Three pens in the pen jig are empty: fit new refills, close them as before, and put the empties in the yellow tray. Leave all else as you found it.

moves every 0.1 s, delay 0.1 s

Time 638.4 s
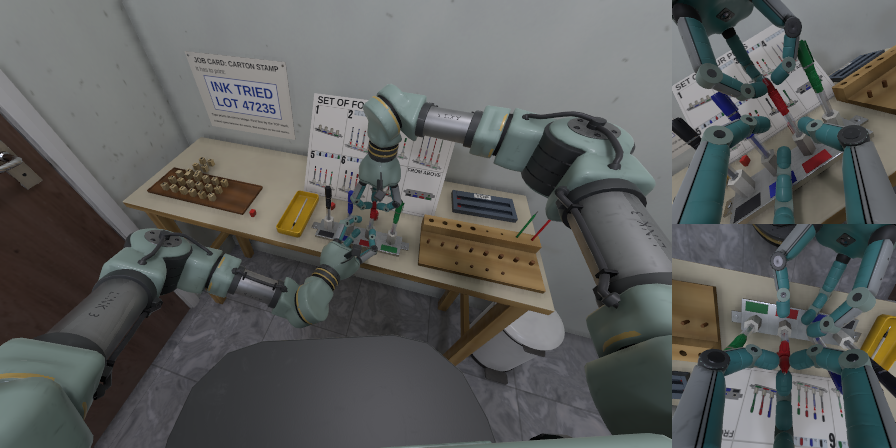C548 R522616373500600500420500560014t500485632i513508632m487507632e578552329 L514628364553500585585500447037t500526646i523487647m477487646e422593316

hold
hold
hold
R499499499
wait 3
Rt500504500i497498500m504498500
Ri496498500
Rt500504500i496498500m504498500
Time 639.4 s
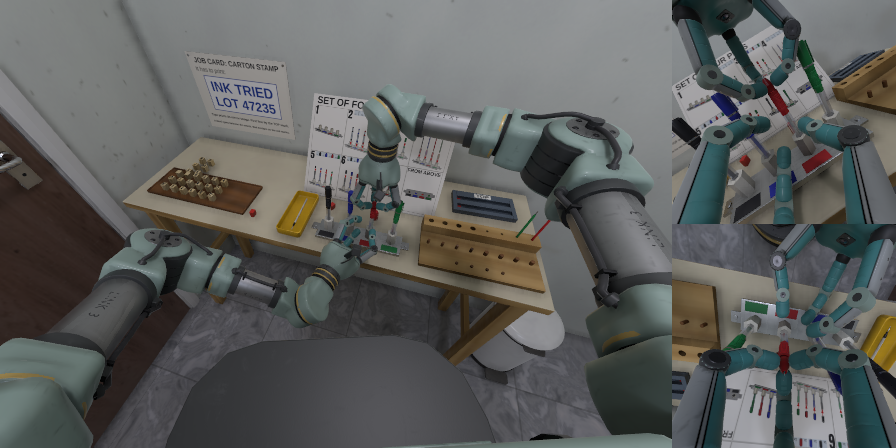C548 R522616373500600500420500560009t500488632i511507632m489506633e577552330 L514628364553500585585500447037t500526646i523487647m477487646e422593316

Rt500499500i500499500m501499499
Rt500504497i494496495m506496495
Rt500508494i489493490m512493490
R500498499t500511492i485492488m515492488
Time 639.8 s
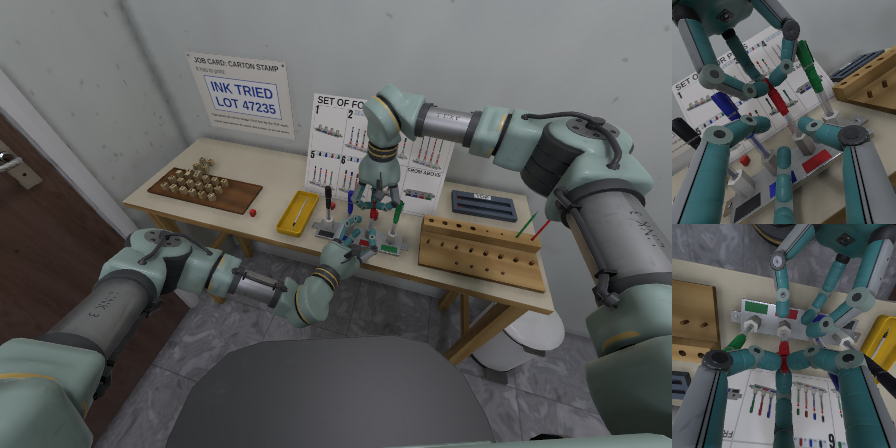C548 R522616373500600500420500560007t500489632i510506632m490505632e577552330 L514628364553500585585500447037t500526646i523487647m477487646e422593316

R500495499500496500500
R500493499500489500500
R500493499500468500500
R500495499500447500500
